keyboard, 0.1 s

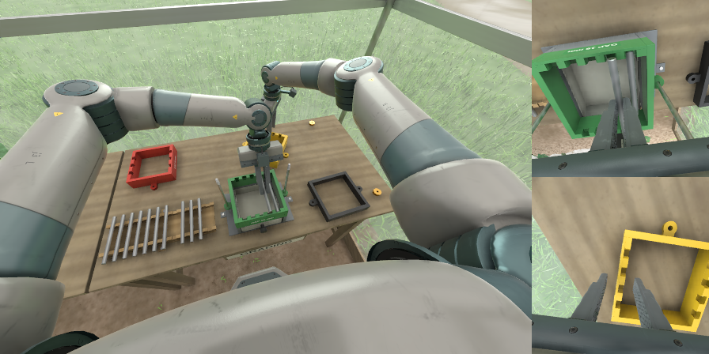R 25 584 691, 0 100 0, -33 0 -94, 46. L -5 531 312, 8 94 -33, 97 0 25, 11. Base. Camera 657, 0 82 57, 100 0 0

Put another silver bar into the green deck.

L> f3 x11
